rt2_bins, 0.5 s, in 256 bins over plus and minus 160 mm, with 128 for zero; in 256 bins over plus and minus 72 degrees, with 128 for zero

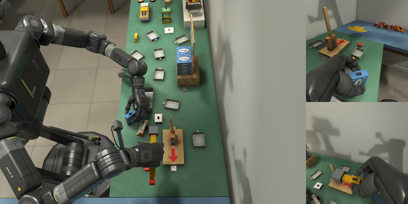R 557 -273 265, 0 59 -81, 100 1 0, 8, tips 16 30 124, 15 61 125, 6 45 62, -10 43 56, -22 42 51. L 427 -13 52, -50 -43 -75, -65 76 0, 42, tips 15 -18 125, 24 -75 126, 6 -75 125, -10 -40 66, -21 -39 60. Base. Camera 650 -723 1143, -9 58 -81, 100 3 -9

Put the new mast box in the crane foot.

0 128 128 128 128 128 128 255 128 128 128 128 128 128 128 128 128 128 128 128 128 128 128 129 129 127 128 128 128 144 128 128 128 128 128 128 128 128 128 128 128 128 128 128 128 128 128 128
